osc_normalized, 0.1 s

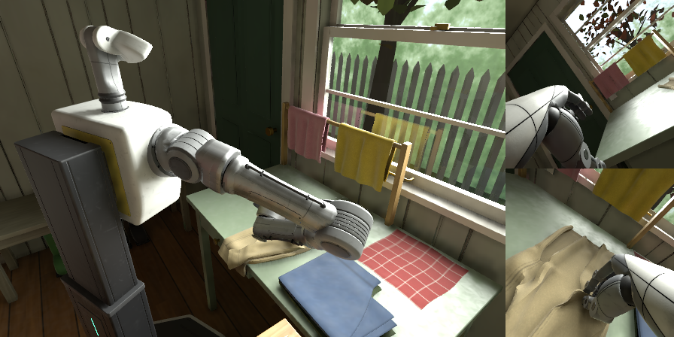R 401 -350 835, 3 7 -100, 92 -40 0, 0, tips 19 51 130, 25 64 136, 5 63 135, -11 58 132. L 264 157 932, 69 -17 -71, -69 17 -71, 79, tips 11 -4 134, 25 -98 135, 7 -99 135, -11 -99 132. Base. Camera -407 -726 1598, 74 49 -46, 54 -84 -2

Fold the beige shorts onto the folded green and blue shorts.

[-0.001, -0.015, 0.048, 0.042, -0.018, -0.001, 1.00, 0.000, 0.000, 0.000, 0.000, 0.000, 0.000, 0.000, 0.000, 0.000, 0.000, 0.000, 0.000, 0.000, 0.000, 0.000, 0.000, 0.000, 0.000, -0.52, 0.000, 0.000, 0.000, 0.000, 0.000, 0.000, 0.000, 0.000, 0.000, 0.000, 0.000, 0.000, 0.000, 0.000, 0.000]
